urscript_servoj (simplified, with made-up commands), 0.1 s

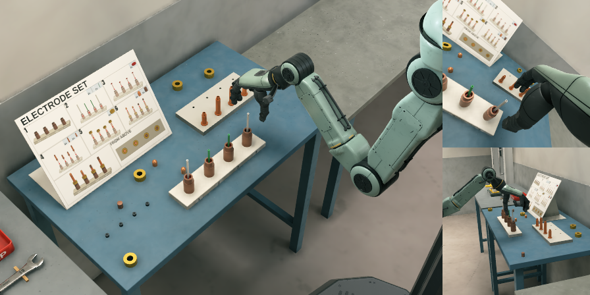R joints 23 6 121 3 -85 -3, 565 -173 151, 7 -2 -100, 94 -32 8, 85, tips 20 5 149, 30 109 150, 8 109 150, -14 48 79. Torso joints 734. Base. Camera 103 1056 1402, 28 -62 -74, -91 -41 0
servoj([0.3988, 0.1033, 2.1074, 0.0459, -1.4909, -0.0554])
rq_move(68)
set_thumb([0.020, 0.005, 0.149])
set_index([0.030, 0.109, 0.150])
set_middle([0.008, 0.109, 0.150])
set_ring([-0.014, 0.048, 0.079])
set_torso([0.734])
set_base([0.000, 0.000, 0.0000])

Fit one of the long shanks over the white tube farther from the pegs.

servoj([0.4344, 0.1358, 2.0622, 0.0688, -1.4862, -0.0844])
rq_move(109)
set_thumb([0.020, 0.015, 0.149])
set_index([0.030, 0.099, 0.150])
set_middle([0.008, 0.098, 0.150])
set_ring([-0.014, 0.048, 0.080])
set_base([0.000, 0.000, -0.0001])
